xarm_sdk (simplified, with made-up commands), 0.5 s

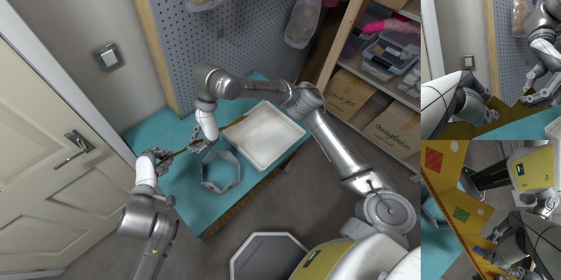R 620 -37 300, 38 51 -77, -92 15 -35, 0, tips 17 42 134, 25 56 135, 6 56 134, -11 54 132. L 646 55 301, 18 -67 -72, -86 26 -45, 0, tips 17 -40 135, 25 -57 136, 6 -57 136, -12 -55 132. Camera 333 143 926, 36 -32 -88, -71 -71 -3
right.set_servo_cartesian([619.8, -37.2, 300.5, -155.4, 32.0, -85.5])
right.set_gripper_position(0)
right.move_thumb(17.1, 41.8, 133.8)
right.move_index(24.6, 55.6, 135.2)
right.move_middle(5.7, 55.6, 134.2)
right.move_ring(-11.5, 53.8, 131.6)
left.set_servo_cartesian([645.6, 54.9, 300.6, -148.3, -31.8, -124.7])
left.set_gripper_position(1)
left.move_thumb(16.8, -40.4, 135.1)
left.move_index(25.2, -56.7, 136.4)
left.move_middle(6.1, -56.8, 135.6)
left.move_ring(-11.7, -55.1, 131.7)

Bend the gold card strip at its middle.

right.set_servo_cartesian([609.4, -46.2, 322.3, -154.8, 32.0, -86.2])
right.set_gripper_position(31)
right.move_thumb(16.9, 38.2, 133.9)
right.move_index(24.7, 60.0, 135.4)
right.move_middle(5.8, 59.6, 134.0)
right.move_ring(-11.5, 58.3, 131.5)
left.set_servo_cartesian([646.8, 55.2, 300.3, -148.8, -31.4, -125.0])
left.set_gripper_position(0)
left.move_thumb(19.1, -62.0, 125.4)
left.move_index(21.3, -40.7, 130.0)
left.move_middle(6.1, -52.1, 132.3)
left.move_ring(-10.8, -48.4, 130.2)
